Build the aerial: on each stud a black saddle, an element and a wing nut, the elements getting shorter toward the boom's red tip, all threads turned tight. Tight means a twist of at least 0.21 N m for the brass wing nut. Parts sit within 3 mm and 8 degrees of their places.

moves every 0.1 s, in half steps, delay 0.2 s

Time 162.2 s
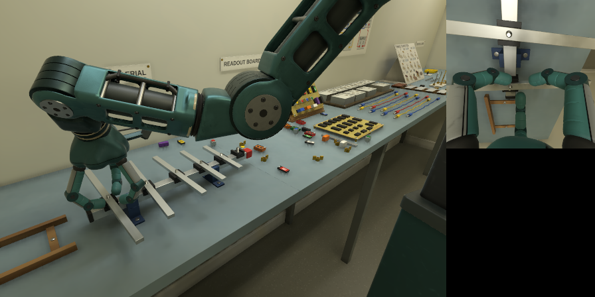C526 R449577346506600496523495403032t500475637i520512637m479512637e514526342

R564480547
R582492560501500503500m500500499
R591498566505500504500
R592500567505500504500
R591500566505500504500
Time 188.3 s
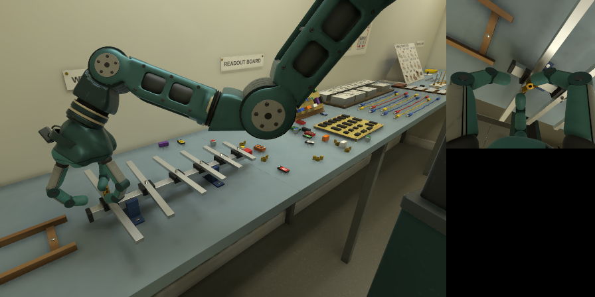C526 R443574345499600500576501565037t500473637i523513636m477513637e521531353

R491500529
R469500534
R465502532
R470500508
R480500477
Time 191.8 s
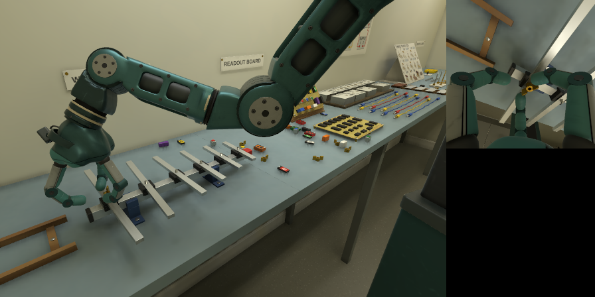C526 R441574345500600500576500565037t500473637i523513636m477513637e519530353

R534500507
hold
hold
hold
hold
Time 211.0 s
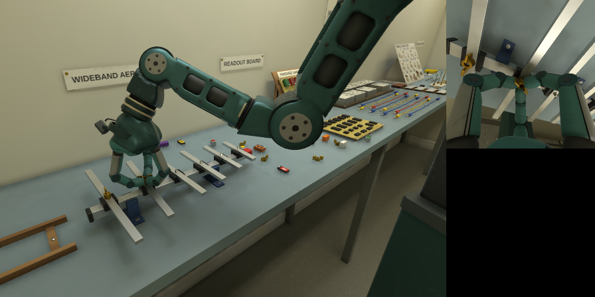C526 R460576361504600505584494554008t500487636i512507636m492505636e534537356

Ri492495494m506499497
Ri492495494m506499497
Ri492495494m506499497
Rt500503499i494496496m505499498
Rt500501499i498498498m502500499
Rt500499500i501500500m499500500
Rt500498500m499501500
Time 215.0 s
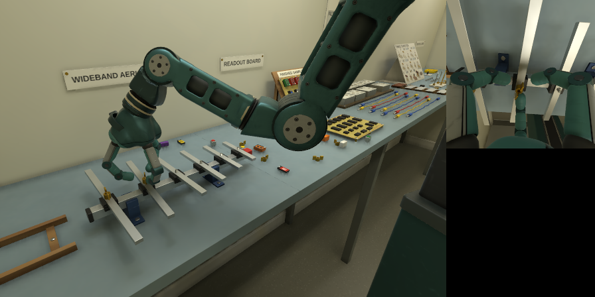C526 R457574363500600500596500528036t500473636i523513636m477513637e535537356

R544500490
R546500495
R530500512
R505500531i499499500
R486500544
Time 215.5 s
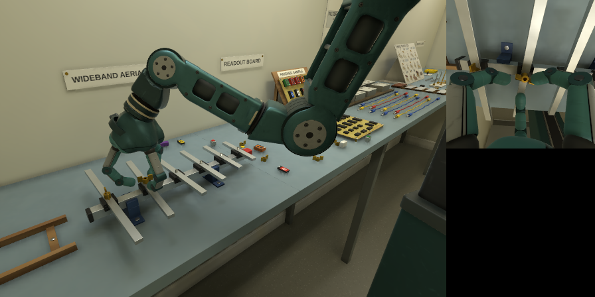C526 R461574358500600501596500528037t500473636i524514636m477513637e540539354

R480502544
R476500520
R473500487
R469498468
R471498462
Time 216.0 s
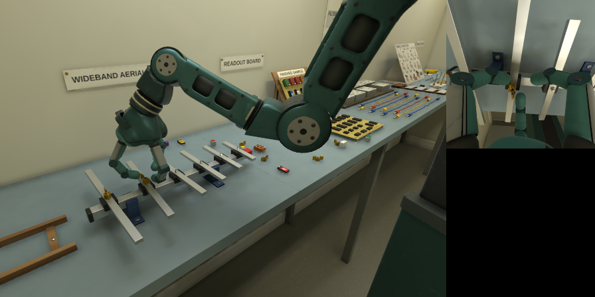C526 R459574366500600500596500528036t500473637i523513636m477513637e537538357

R495500469
R524500480
R544502490
R546500495
R530500512
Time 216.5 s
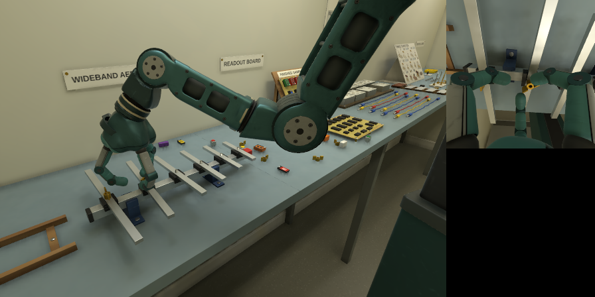C526 R456574359500600501596500528036t500473636i523513636m477513637e536538354

R505500531
R486500544
R480502544
R476500520
R473500487
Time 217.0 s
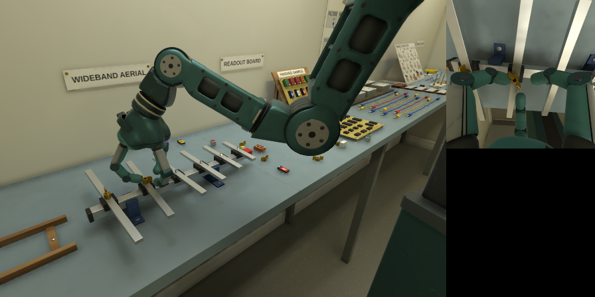C526 R463574362500600500596500529036t500473636i523513637m477513637e539539355

R469498466
R471498462
R494500471
R524502482
R545502488
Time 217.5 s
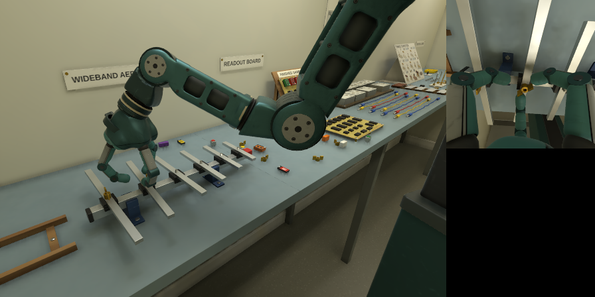C526 R456574361500600500596500528036t500473636i523513637m477514637e534537355

R549500494
R530500512
R503500532
R486500544
R482500544
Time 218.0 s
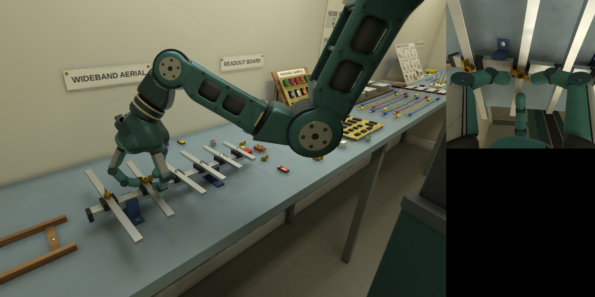C526 R463575359500600500596500528036t500473636i523513637m477513637e541540354

R476500520
R471500487
R469500466
R468498463
R477498474
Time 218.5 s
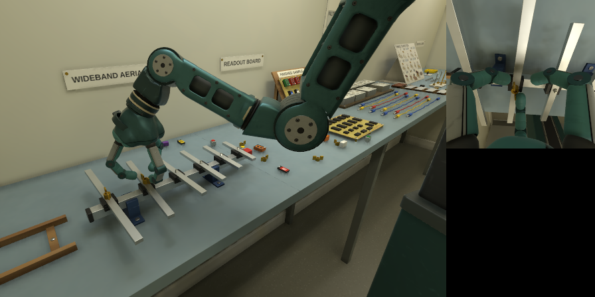C526 R458575365500600500596500528036t500473636i523513637m477513637e536538356

R487500490
hold
hold
hold
hold
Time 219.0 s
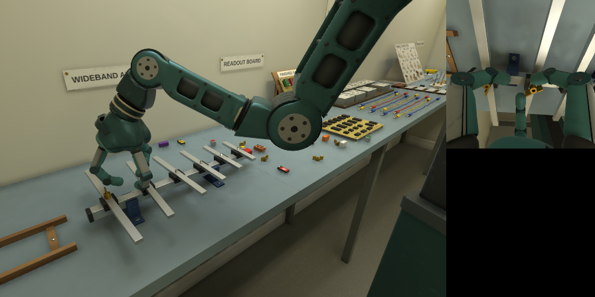C526 R453575360500600501596500528036t500473636i523513637m477513637e533537355

R501500498
hold
R502500501
hold
hold
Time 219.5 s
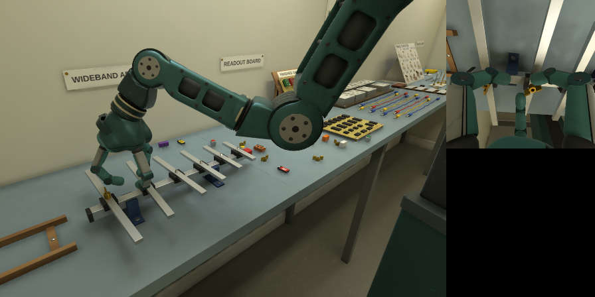C526 R454575360500600501596500528036t500473636i523513637m477513637e533537355

hold
R518500495
R537500491
R547500489
R545500492
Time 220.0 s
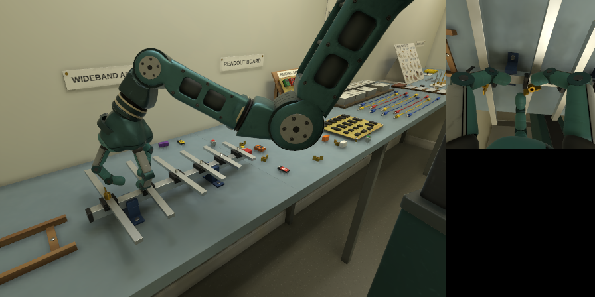C526 R455574360500600500596500528036t500473636i523513637m477513637e534537355

R526500510
R503500532
R486500544
R482502544
R476500518
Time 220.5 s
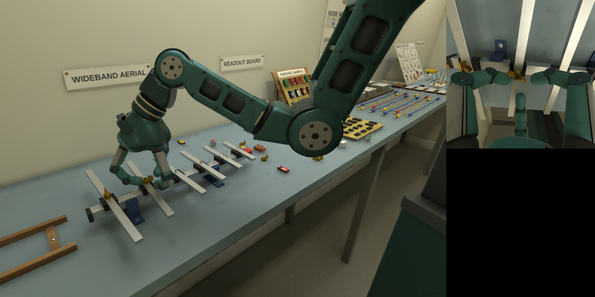C526 R463574361500600500596500528036t500473636i523513637m477513637e540539355

R471500487
R469498468
R471498462
R496500470
R524500482
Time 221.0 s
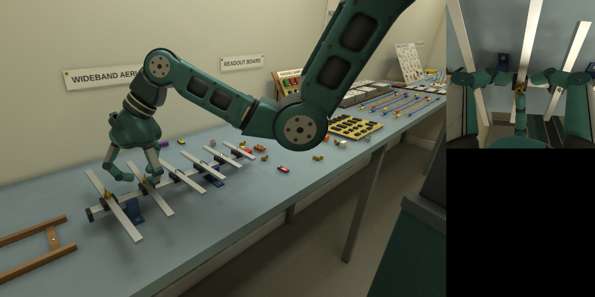C526 R457575363500600500596500528036t500473636i523513637m477513637e535538356

R544502490
R547500493
R530500512
R503500532
R486500544
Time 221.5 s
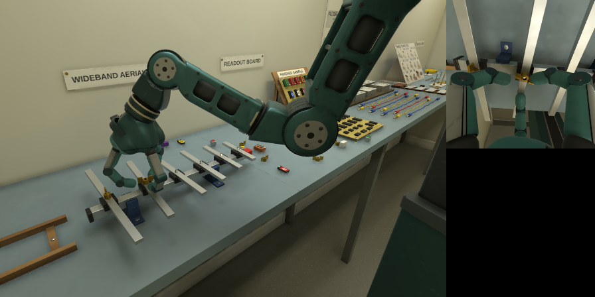C526 R461575358500600501596500528036t500473636i523513637m477513637e540539354

R482502544
R476500520
R471500487
R469498466
R473498463
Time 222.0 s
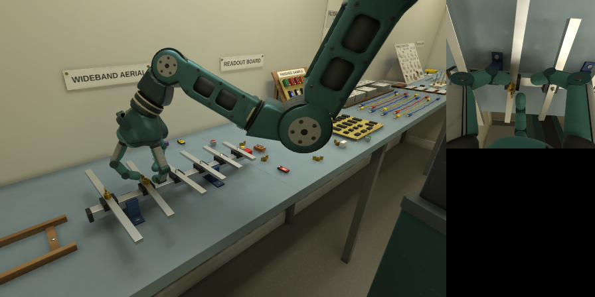C526 R460575366500600500596500528036t500473637i523513637m477513637e538538356

R496500471
R524500482
R545502488
R547500493
R530500512
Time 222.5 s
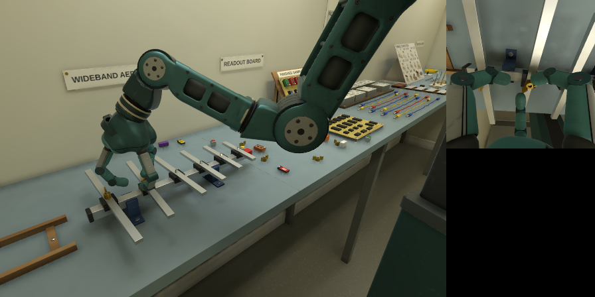C526 R457575359500600501596500528036t500473636i523513637m477513637e536538354

R504500530
R486500544
R480500544
R476500520
R473500487
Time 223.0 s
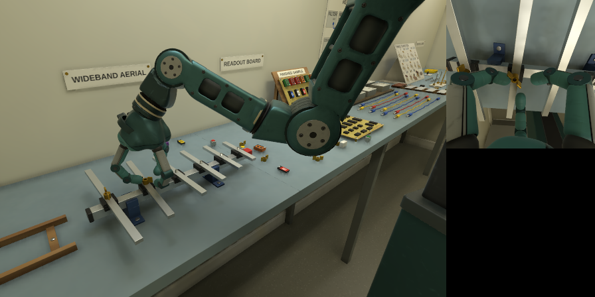C526 R462575363500600500596500529036t500473636i523513637m477513637e540539355

R469500468
R471498462
R495500469
R524500482
R546502491
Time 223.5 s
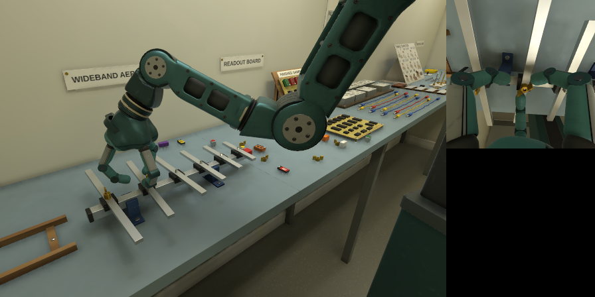C526 R456575361500600500596500528036t500473636i523513637m477513637e534537355

R549500494
R532500508
R507500523
R492500527
R491502520
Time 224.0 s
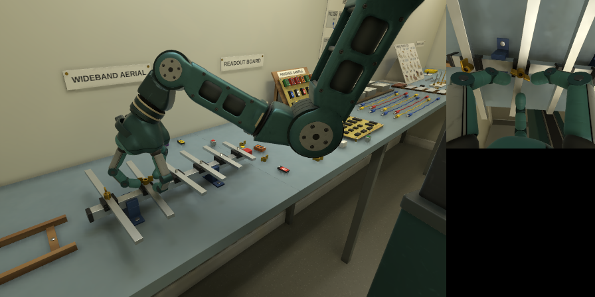C526 R463575359500600500596500528036t500473636i523513637m477513637e541540354

R493500515500502500500
hold
hold
hold
R500500500
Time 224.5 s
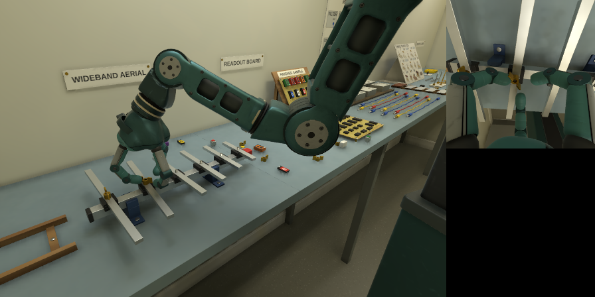C526 R462575362500600500596500528036t500474636i523513637m477513637e540539355

R503496495
R503484495
R504472500
R513468519500502500500t500501500
R526472543500504500500
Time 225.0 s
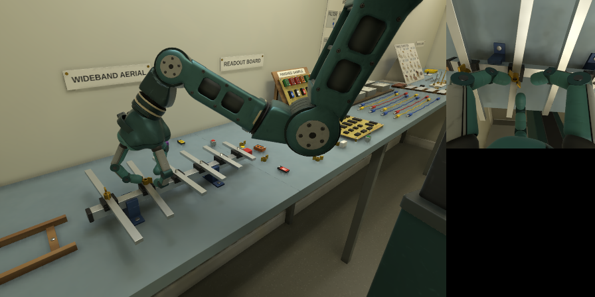C526 R463574361500600500596500528036t500473636i523513637m477513637e540539355

R544484571500508500500
R556494588498510499500
R563500597500510500500
R562500599501510498500
R562500599501512498500
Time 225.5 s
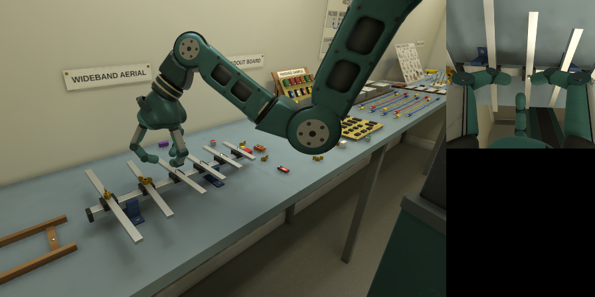C526 R471568374500600500597501523035t500474636i523513637m477513637e544540358

R560500598501512498500
R560500598501510498500
R560500598501510498500
R562502599500510500500
R563506597502512501500
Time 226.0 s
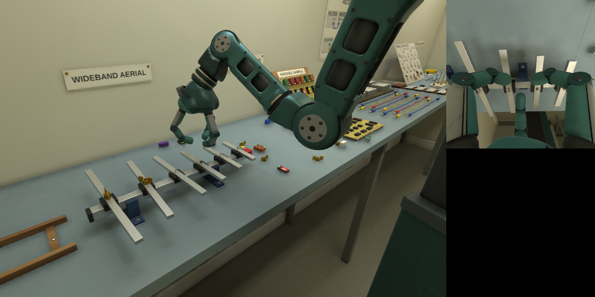C526 R486568397500600500599500514035t500474636i523513637m477513637e549540364

R561508597503512499500
R559514596501510498500
R557528595501510498500
R554544587501510498500
R547548575503508499500
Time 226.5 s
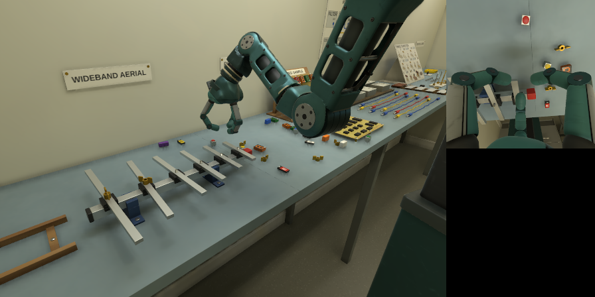C526 R503570425500600500600501504035t500474636i523513637m477513637e551539373

R539542562502506501500
R528530544502504501500
R518520528501504498500
R509510513501502498500
hold
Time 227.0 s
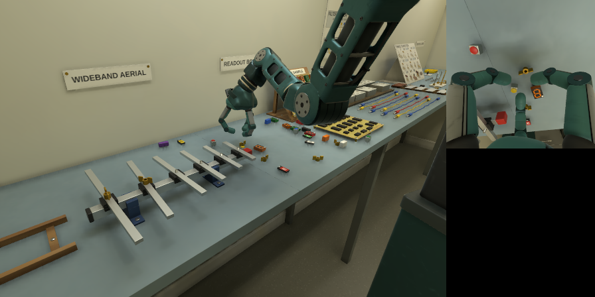C526 R515580443499600500600501497035t500474636i523513637m477513637e553536382

R500500500
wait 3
R498500499
hold
R498500499
hold
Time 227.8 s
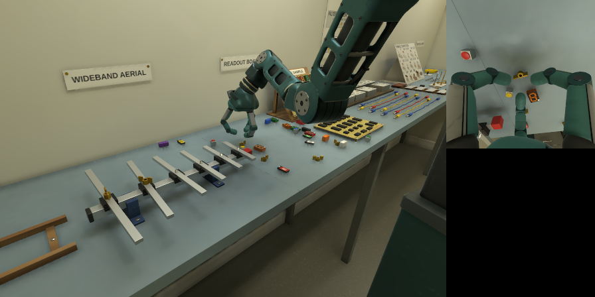C526 R516582445500600500600500496035t500474636i523513637m477513637e553536383

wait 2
R503514499500498500500
R503530497
R503540497500498500500
R500538500
R500532500
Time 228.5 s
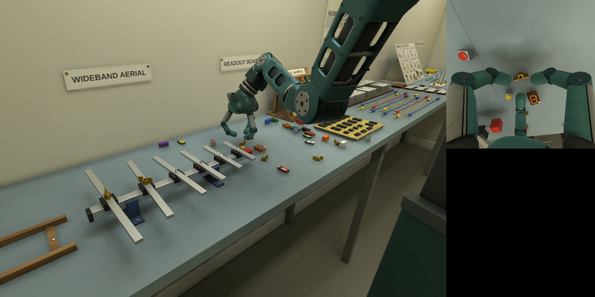C526 R516585445500600500600500497035t500474636i523513637m477513637e554536382

R500524500
R500514500
R500506500
hold
hold
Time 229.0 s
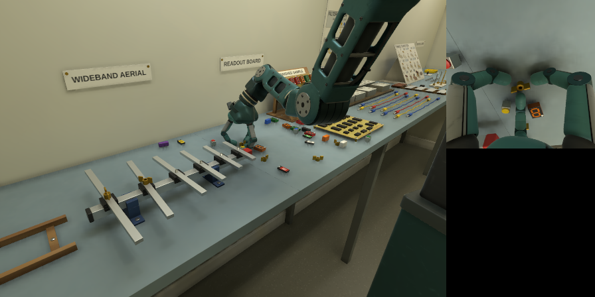C526 R516592445500600500600500498035t500474636i523513637m477513637e554536382

Rt500502500i497499500m503498500
Rt500505500i496497500m505497500
Ri496497500
Rt500504500i496497500m505497500
Rt500503500i496497500m505497500
Rt500503500i496497500m505497500
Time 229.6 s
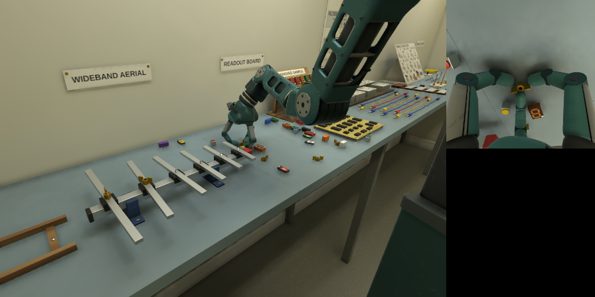C526 R516592445500600500600500498026t500479636i519511637m482511637e554536382

Rt500503500i495497500m505497500
Rt500504500i495497500m505497500
Rt500504500i495497500m505497500
Rt500505500i499500500m501500499
Rt500500499i499499499m502499498
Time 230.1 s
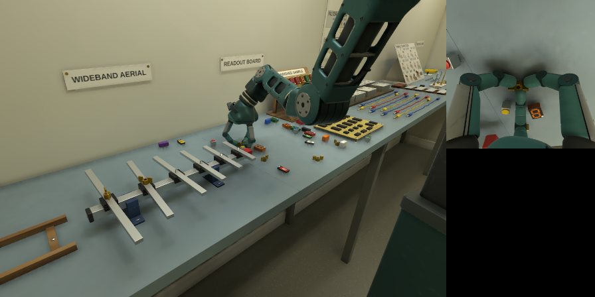C526 R516592445500600500600500498013t500484637i512507637m488507638e554536382

Rt500502498i496498497m505497496
Rt500503496i494496495m509495494
Rt500505497i493496496m509495494
Ri495497497
R500494500
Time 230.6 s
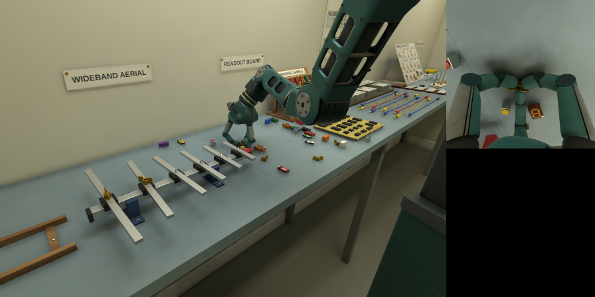C526 R516592445500600500600500498009t500485636i509505635m489506637e554536382

R500486500
R500474500i497499498
R500466500
R500460500
R500458500
